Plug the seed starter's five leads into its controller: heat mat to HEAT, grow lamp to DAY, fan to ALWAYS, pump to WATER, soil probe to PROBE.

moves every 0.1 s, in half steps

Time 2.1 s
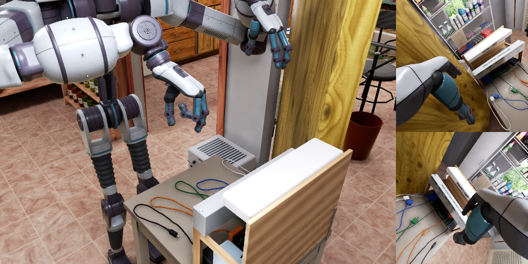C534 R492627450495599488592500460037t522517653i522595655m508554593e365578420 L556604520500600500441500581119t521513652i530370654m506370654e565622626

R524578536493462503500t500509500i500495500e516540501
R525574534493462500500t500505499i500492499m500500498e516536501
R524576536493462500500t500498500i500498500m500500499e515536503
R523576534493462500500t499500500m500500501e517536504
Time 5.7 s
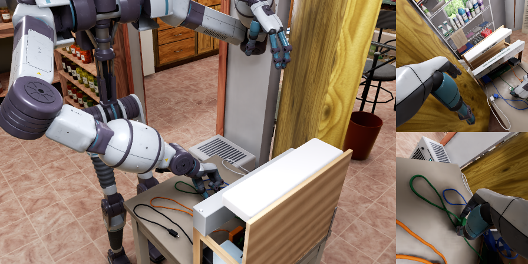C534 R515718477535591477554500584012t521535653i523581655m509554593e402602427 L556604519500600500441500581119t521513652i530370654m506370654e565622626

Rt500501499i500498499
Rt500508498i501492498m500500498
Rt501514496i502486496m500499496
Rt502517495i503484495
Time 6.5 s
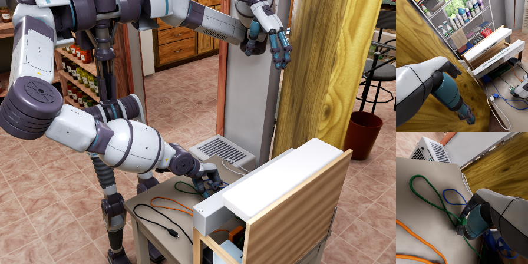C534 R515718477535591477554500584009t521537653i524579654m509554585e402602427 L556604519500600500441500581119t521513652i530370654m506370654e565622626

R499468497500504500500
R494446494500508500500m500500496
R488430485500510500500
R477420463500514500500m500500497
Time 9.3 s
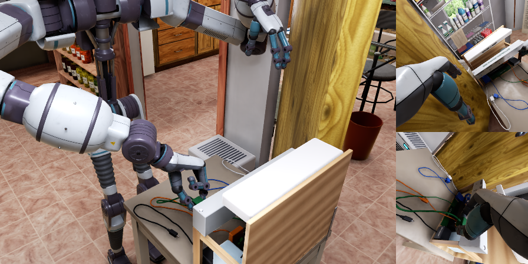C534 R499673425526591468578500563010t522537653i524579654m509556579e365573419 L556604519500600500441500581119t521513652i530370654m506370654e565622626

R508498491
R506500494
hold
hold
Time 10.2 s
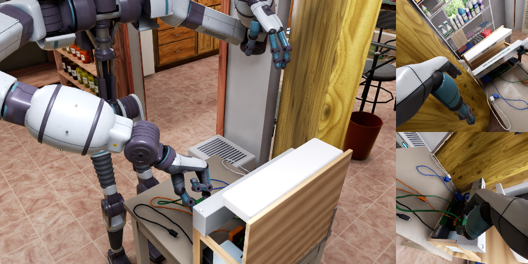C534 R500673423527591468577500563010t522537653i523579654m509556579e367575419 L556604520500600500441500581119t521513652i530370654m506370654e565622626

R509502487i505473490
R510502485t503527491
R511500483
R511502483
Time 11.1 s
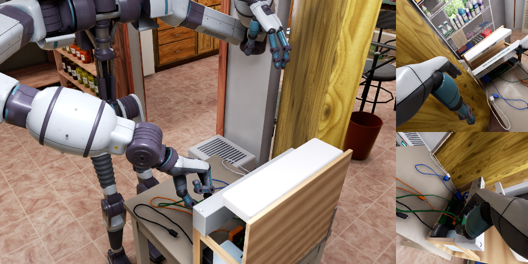C534 R502673421526591468577500563009t524538653i525579654m509556579e368576419 L556604520500600500441500581119t521513652i530370654m506370654e565622626

R501502498t499500500i500499500
Rt500499500i500501500
hold
Rt500500499i500501500
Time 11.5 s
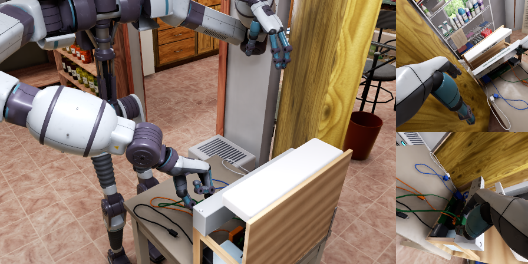C534 R502673421526591468578500563013t524535653i525581655m509556579e368575419 L556604519500600500441500581119t521513652i530370654m506370654e565622626

R499498502t500499500
R496484507t500495500i499504500m500500501
R493466514t499491500i498508499m500499506
R495448533t498493500m500500507
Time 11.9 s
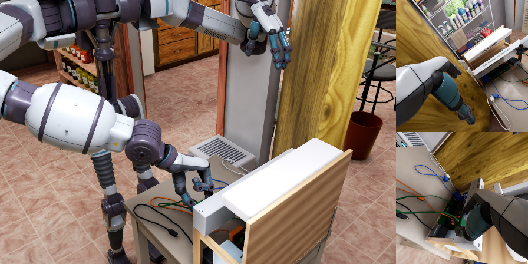C534 R501670422527591468578500563019t524531653i524585655m509555580e367573419 L556604519500600500441500581119t521513652i530370654m506370654e565622626

R501444556t498499500i498501500m500500507e503442502
R518464584502502501500t499500500i499500500m500500507e535442502
R535490603m500499506e557466502
R545508612501502503500
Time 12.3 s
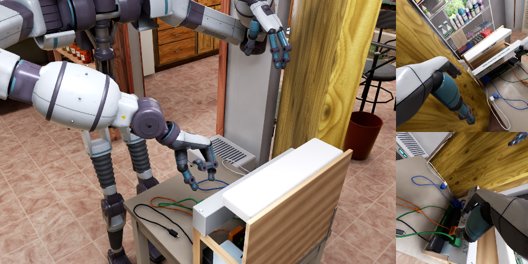C534 R504663437526591468578500562022t522529653i522588654m509554590e372563420 L556604520500600500441500581119t521513652i530370654m506370654e565622626

R548508612500504500500m500500503
R547508613i500500501
R544510611501504498500
R546508610e570556506
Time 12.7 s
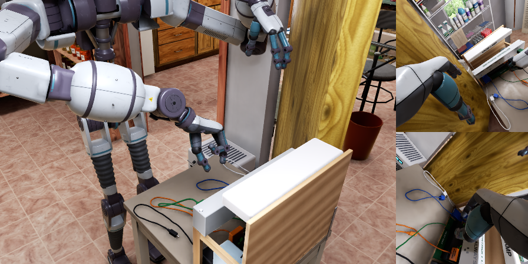C534 R514665460525591467580500560023t522528653i522589655m509554593e384573420 L556604519500600500441500581119t521513652i530370654m506370654e565622626

R550516608500504500500e579556512
R557528605500504500500e586562519
R560536601e589570526
R561546592501502498500e590572531
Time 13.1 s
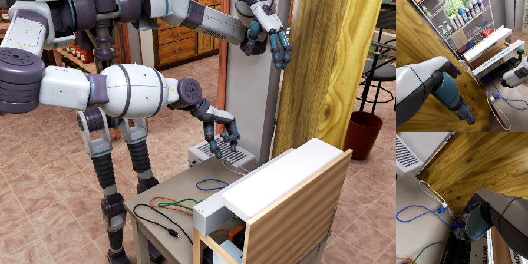C534 R525670481524591466581501558023t522528653i522589655m509554593e402584424 L556604520500600500441500581119t521513652i530370654m506370654e565622626

R560556586501504498500e589576536
R565560579499504497500e586574543
R565566575
R564574567498502499500
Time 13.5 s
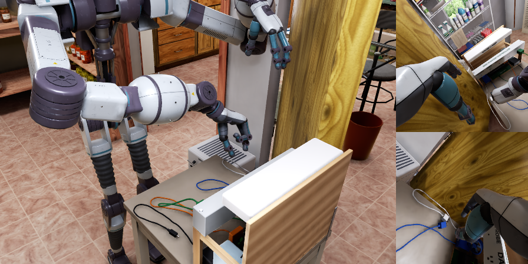C534 R538681497523591466583500556023t522528653i522589655m509554593e420599432 L556604519501600500441500581119t521513652i530370654m506370654e565622626

R556586557500504500500
R542592535
R527588513498502499500e523564534
R513570499e507544522
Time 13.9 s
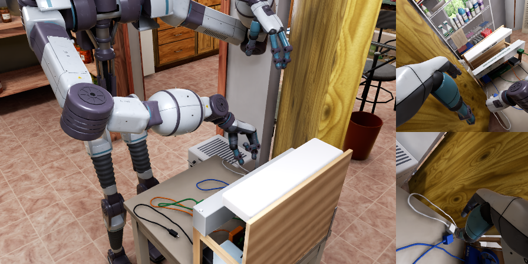C534 R548699505522591465584501554023t522528653i522589655m509554593e430614442 L556604520500600500441500581119t521513652i530370654m506370654e565622626

R503548495e499530512
R502522494501500498500e495514504
hold
hold
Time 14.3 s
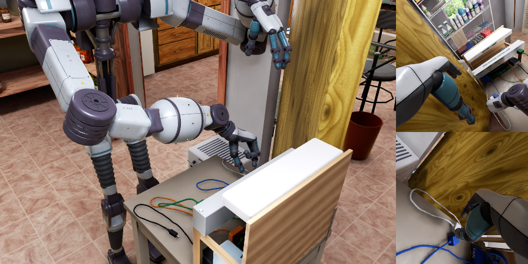C534 R548705505522591465584500554023t522528653i522589655m509554593e430617443 L556604519500600500441500581119t521513652i530370654m506370654e565622626

hold
R502512501
R503526502498502499500
R504544505
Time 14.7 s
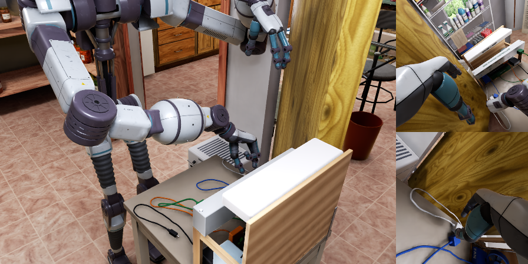C534 R548708505522591464584500554023t522528653i522589655m509554593e430619444 L556604519500600500441500581119t521513652i530370654m506370654e565622626

R504552505
R508548498
R511536491500502500500e506516513
R514520483e507502507
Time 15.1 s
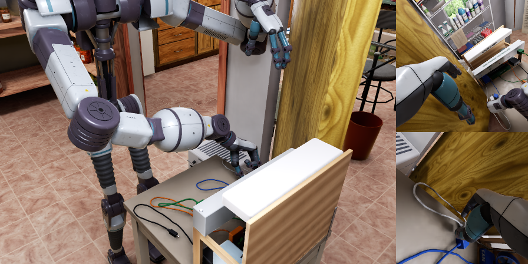C534 R550717504522591464585501553023t522528653i522589655m509554593e430625448 L556604520500600500441500581119t521513652i530370654m506370654e565622626

R515508481i500497500e506496502
R514504478t499504501i500495500e506494499
R512502479e504492498
R507500486t499500500e501494498
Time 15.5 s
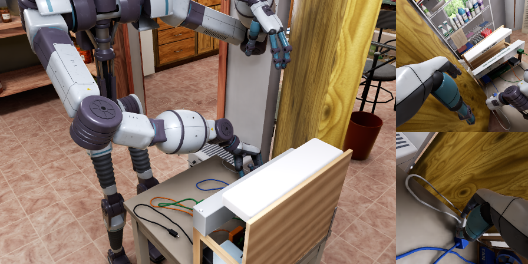C534 R553718500522591464585501552018t521531654i523585655m509554593e432624448 L556604519500600500441500581119t521513652i530370654m506370654e565622626

Rt500502500e500498500
hold
R500500500i500497500
Rt500504500i501493500
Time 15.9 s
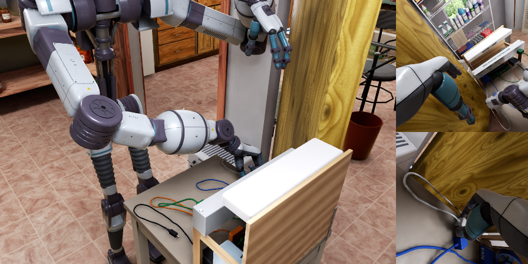C534 R553718500522591464585500552016t521532653i523583655m509554593e432624448 L556604520500600500441500581119t521513652i530370654m506370654e565622626

Rt500505500
Rt500505500i501493500
Rt501504499i501495499
Rt501510497i502489496m500500497
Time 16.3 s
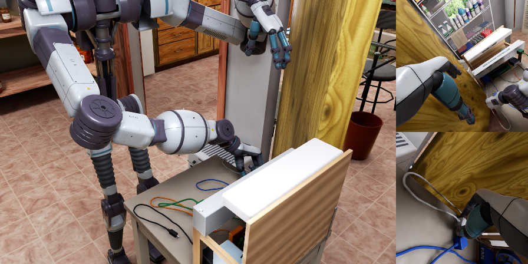C534 R553718500522591464585500552012t521534654i523579656m509554593e432624448 L556604519500600500441500581119t521513652i530370654m506370654e565622626

Rt502517495i503483494m500499496
Rt502519495i503482494
Rm500500496
Rm500500496
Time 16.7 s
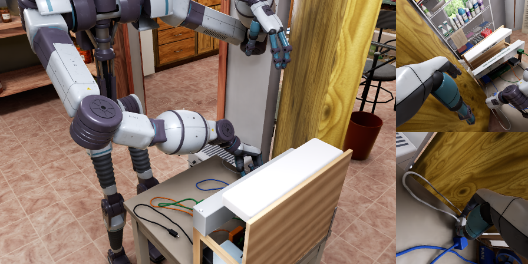C534 R553718500522591464585500552010t521535653i524577655m509554588e432624448 L556604519500600500441500581119t521513652i530370654m506370654e565622626

Rm500500496
Rm500500496
hold
Rm500500496
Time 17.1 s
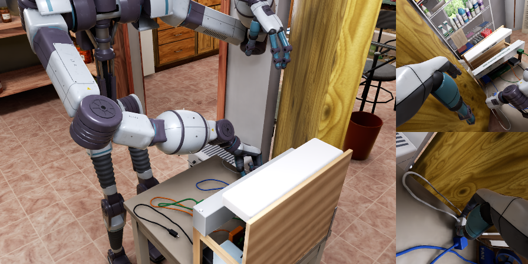C534 R553718500522591464585500552010t521535653i524578655m509554583e432624448 L556604519500600500441500581119t521513652i530370654m506370654e565622626

hold
Rm500501497
hold
R500498500
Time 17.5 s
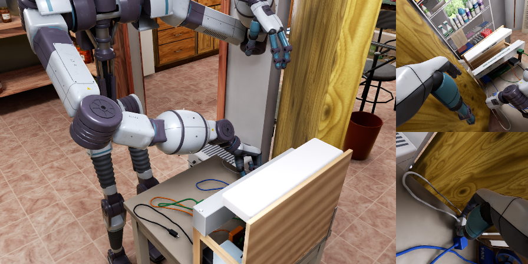C534 R553718500522591464585500552011t521535653i524578655m509555580e432624448 L556604519500600500441500581119t521513652i530370654m506370654e565622626

R500486500500498500500m500501499
R500468500
R496446495500496500500
R492430487500496500500e494442469
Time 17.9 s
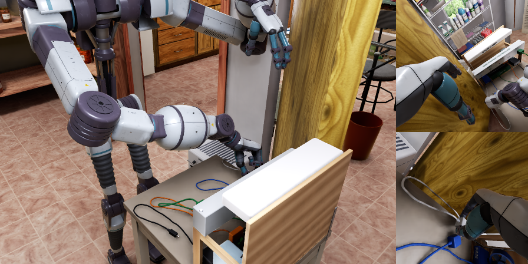C534 R553710499523591464584500554011t521535653i524577655m509556579e432620446 L556604520500600500441500581119t521513652i530370654m506370654e565622626

R480416469500494500500e481422456
R468412454500492500500e468412447
R458412441502492501500
R455416434502492501500
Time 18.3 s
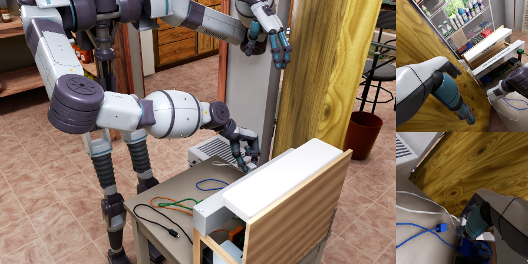C534 R546693490525590465581500558011t521535653i524577655m509556579e425604436 L556604519500600500441500581119t521513652i530370654m506370654e565622626

R455416431502492501500
R456420432499492502500
R471430432501494503500
R488444432501494503500t503519495i502483495e478406483
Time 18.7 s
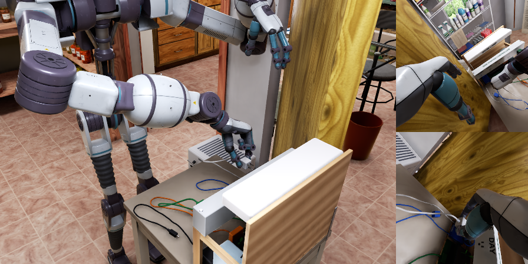C534 R539677477527591467578500562011t521535653i524577655m509556579e414586428 L556604519500600500441500581119t521513652i530370654m506370654e565622626

R508462433e496422495
R523478441e511442502
R524490456e517464507
R519496472e514478504
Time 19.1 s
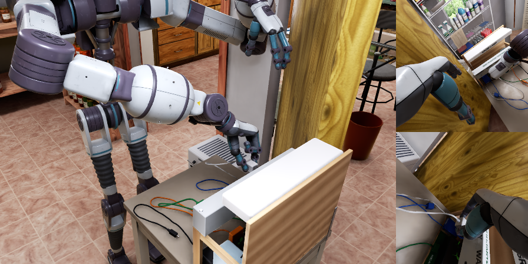C534 R542673466526591467577500563011t522535653i524578655m509556579e415574428 L556604519500600500441500581119t521513652i530370654m506370654e565622626

R510496485e508490503
Re503498502
R500500500
hold
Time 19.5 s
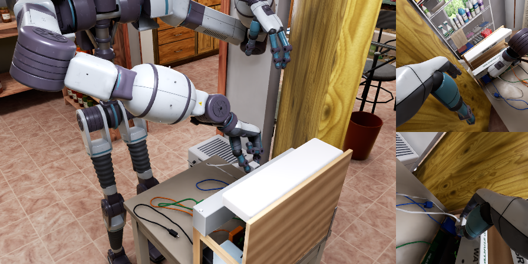C534 R543673465526591467577500563011t522535653i524578655m509556579e416572428 L556604519500600500441500581119t521513652i530370654m506370654e565622626

hold
hold
hold
hold
R499502502
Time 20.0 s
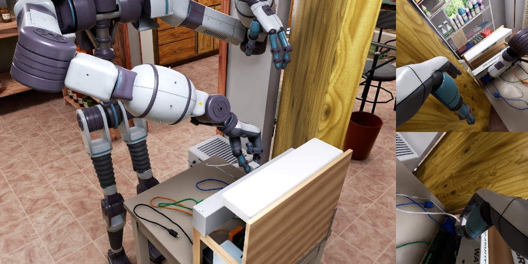C534 R543673465526591467577501563011t522535653i524578655m509556579e416573428 L556604519500600500441500581119t521513652i530370654m506370654e565622626

hold
hold
hold
R506496494
R511494488
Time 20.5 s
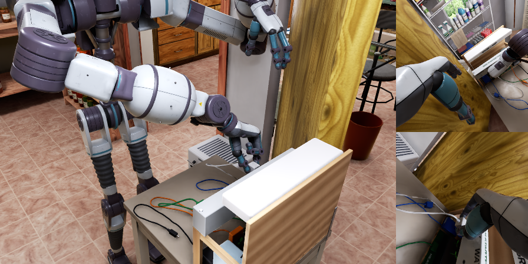C534 R544673465526591467577500563011t522535653i524578655m509556579e416573428 L556604519500600500441500581119t521513652i530370654m506370654e565622626

R513496484
R509500487
R508500488
R508498488
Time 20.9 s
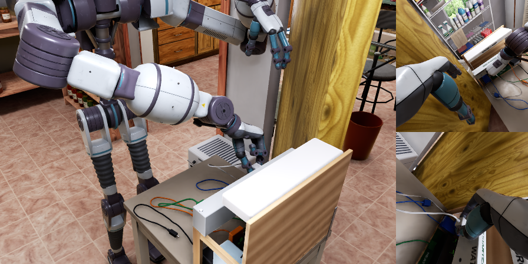C534 R546673462526591467577501563011t522535653i524578655m509556579e418571429 L556604519500600500441500581119t521513652i530370654m506370654e565622626

hold
hold
hold
R506502494t503526491i504475491
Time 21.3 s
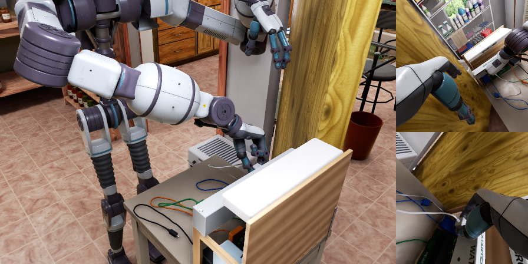C534 R546673461526591467577500563011t522535653i524578655m509556579e419570429 L556604520500600500441500581119t521513652i530370654m506370654e565622626

R508502491t504529490i505472490e509494504
R511502488t504530490i505471489e509492504
R511502488e509494504
R509504487t501530490e508496503
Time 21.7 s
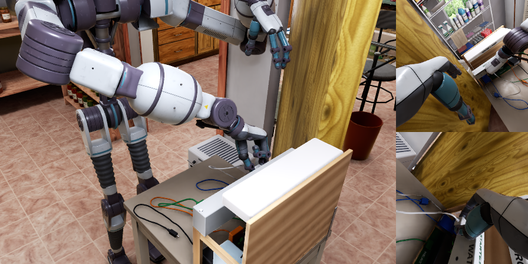C534 R548673460526591468577500563011t525536653i526577655m509556579e420569430 L556604520500600500441500581119t521513652i530370654m506370654e565622626

R510504485e508496503
R511504483e508496503
R512504482e507496504
Re505498503
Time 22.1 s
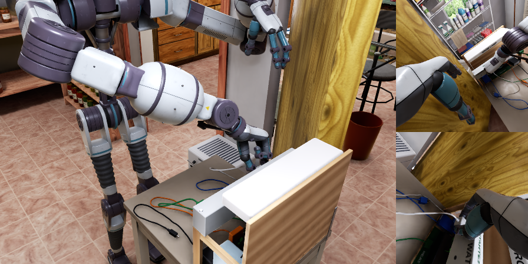C534 R549673459526591468577500563011t525536653i526577655m509556579e421569430 L556604520500600500441500581119t521513652i530370654m506370654e565622626

hold
hold
hold
R506504492t500523493i502478492
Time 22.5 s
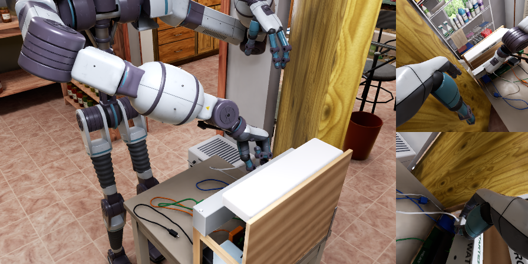C534 R549673459526591468577500564011t525536653i526577655m509556579e421569430 L556604520500600500441500581119t521513652i530370654m506370654e565622626

R502504497t500508498i500492498
R502504497t500499500i500501500
hold
Ri500501500
